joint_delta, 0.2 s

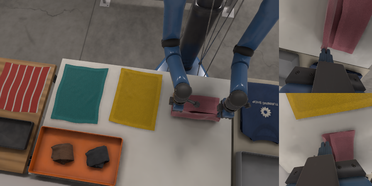R joints -14 10 102 -1 -105 104, 500 -116 936, 12 0 -99, -99 0 -12, 3. L joints -12 9 102 -2 -105 -78, 501 131 936, 12 1 -99, -99 0 -12, 4. Torso joints 762. Base. Camera 800 -258 2039, -31 -6 -95, -14 99 -1

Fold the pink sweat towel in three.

R482444564484529513497 L486436572487535511499 B500500500
